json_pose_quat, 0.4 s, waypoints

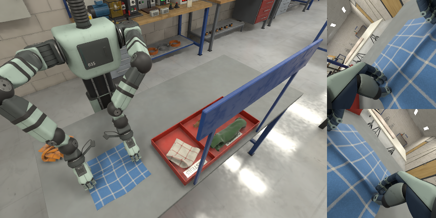R 503 -263 13, 0 -1 -100, 100 -1 0, 12, tips 13 26 105, 18 50 106, 3 51 106, -10 51 102. L 502 -62 13, 0 -1 -100, -100 1 0, 15, tips 12 -24 105, 18 -52 105, 4 -53 105, -10 -54 102. Base. Camera 923 -155 770, -58 39 -72, 57 82 -1
{"right": {"position": [0.503, -0.263, 0.013], "rotation": [0.003, 0.710, 0.704, -0.003], "gripper": 0.012, "thumb": [0.013, 0.026, 0.105], "index": [0.018, 0.050, 0.106], "middle": [0.003, 0.051, 0.106], "ring": [-0.010, 0.051, 0.102]}, "left": {"position": [0.502, -0.062, 0.013], "rotation": [0.003, 0.704, -0.710, 0.006], "gripper": 0.015, "thumb": [0.012, -0.024, 0.105], "index": [0.018, -0.052, 0.105], "middle": [0.004, -0.053, 0.105], "ring": [-0.010, -0.054, 0.102]}, "base": [0.000, 0.000, 0.000]}

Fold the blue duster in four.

{"right": {"position": [0.502, -0.264, 0.009], "rotation": [0.003, 0.711, 0.704, -0.005], "gripper": 0.000, "thumb": [0.013, 0.034, 0.105], "index": [0.018, 0.040, 0.105], "middle": [0.003, 0.042, 0.106], "ring": [-0.010, 0.044, 0.102]}, "left": {"position": [0.503, -0.061, 0.009], "rotation": [0.002, 0.705, -0.710, 0.006], "gripper": 0.000, "thumb": [0.012, -0.033, 0.105], "index": [0.018, -0.043, 0.106], "middle": [0.004, -0.045, 0.105], "ring": [-0.010, -0.048, 0.102]}}
